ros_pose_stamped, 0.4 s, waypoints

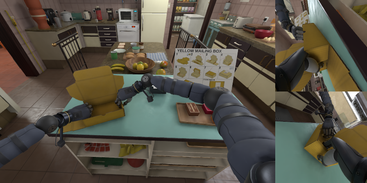R 602 -88 40, 24 24 -94, -7 97 24, 3, tips 15 38 123, 24 56 125, 6 56 125, -10 42 57, -22 41 52. L 638 113 22, 82 -7 -57, 7 100 -2, 0, tips 12 -43 122, 16 -56 125, 4 -54 125, -12 -52 121, -28 -51 109. Base. Head -19 40. Camera 127 -28 536, 73 -25 -64, -32 -95 0
right_pose: {position: {x: 0.6020, y: -0.0876, z: 0.0401}, orientation: {x: -0.018, y: 0.985, z: 0.122, w: 0.123}}
right_gripper: {position: 0.0031}
right_thumb: {thumb_x: 0.0154, thumb_y: 0.0376, thumb_z: 0.1229}
right_index: {index_x: 0.0244, index_y: 0.0556, index_z: 0.1247}
right_middle: {middle_x: 0.0061, middle_y: 0.0556, middle_z: 0.1253}
right_ring: {ring_x: -0.0101, ring_y: 0.0422, ring_z: 0.0573}
right_little: {little_x: -0.0217, little_y: 0.0410, little_z: 0.0518}
left_pose: {position: {x: 0.6376, y: 0.1127, z: 0.0221}, orientation: {x: 0.028, y: 0.886, z: -0.023, w: 0.463}}
left_gripper: {position: 0.0000}
left_thumb: {thumb_x: 0.0120, thumb_y: -0.0429, thumb_z: 0.1222}
left_index: {index_x: 0.0161, index_y: -0.0556, index_z: 0.1254}
left_middle: {middle_x: 0.0037, middle_y: -0.0537, middle_z: 0.1252}
left_ring: {ring_x: -0.0118, ring_y: -0.0525, ring_z: 0.1207}
left_little: {little_x: -0.0280, little_y: -0.0508, little_z: 0.1088}
base: {forward: 0.0000, left: 0.0000, turn_left: 0.000}
head: {pan: -0.326, tilt: 0.696}

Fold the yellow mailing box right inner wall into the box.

right_pose: {position: {x: 0.6027, y: -0.0867, z: 0.0378}, orientation: {x: -0.022, y: 0.988, z: 0.091, w: 0.121}}
right_gripper: {position: 0.0000}
right_thumb: {thumb_x: 0.0209, thumb_y: 0.0733, thumb_z: 0.1019}
right_index: {index_x: 0.0204, index_y: 0.0392, index_z: 0.1171}
right_middle: {middle_x: 0.0050, middle_y: 0.0349, middle_z: 0.1126}
right_ring: {ring_x: -0.0101, ring_y: 0.0430, ring_z: 0.0567}
right_little: {little_x: -0.0214, little_y: 0.0419, little_z: 0.0514}
left_pose: {position: {x: 0.6387, y: 0.1135, z: 0.0060}, orientation: {x: 0.031, y: 0.883, z: -0.018, w: 0.468}}
left_thumb: {thumb_x: 0.0185, thumb_y: -0.0683, thumb_z: 0.1094}
left_index: {index_x: 0.0192, index_y: -0.0376, index_z: 0.1182}
left_middle: {middle_x: 0.0050, middle_y: -0.0468, middle_z: 0.1214}
left_ring: {ring_x: -0.0117, ring_y: -0.0517, ring_z: 0.1204}
left_little: {little_x: -0.0279, little_y: -0.0508, little_z: 0.1089}
